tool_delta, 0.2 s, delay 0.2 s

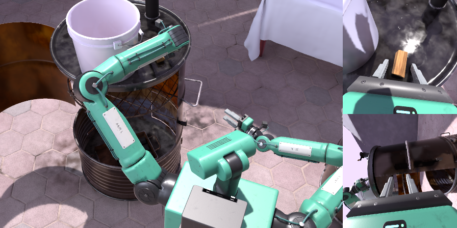R 274 1347 1199, -71 -4 70, 0 100 5, 36. L -27 1098 1301, -33 81 48, 87 7 48, 64. Camera 2065, 2 75 67, 100 -2 0

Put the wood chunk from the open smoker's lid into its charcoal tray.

R500500500 L500500500500500500460
